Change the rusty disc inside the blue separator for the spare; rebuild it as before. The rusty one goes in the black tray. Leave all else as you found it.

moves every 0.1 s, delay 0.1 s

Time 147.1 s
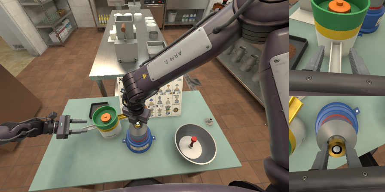C549 R493630316500600500589500453031e547509299 L421650324582550529534500406048e372559243

R502499499500558500500
R502499499500558500500
R502499498500558500500
R502499498500558500500e508514508
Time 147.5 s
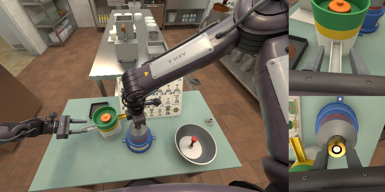C549 R493630316500600500510500401031e555518305 L421649324582550529534500406048e372559242

R502499498500558500500
R502499498500558500500
R502499497500558500500
R502499497500558500500e505515506
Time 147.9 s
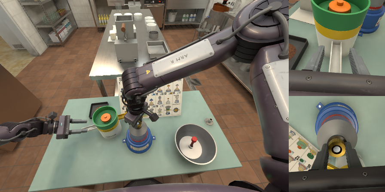C549 R493630316500600500429500429031e559524308 L421649323582550529534500406048e372559242

R502499497500558500500
R502499497500558500500
R502499496500558500500
R501499496500557500500e501513504
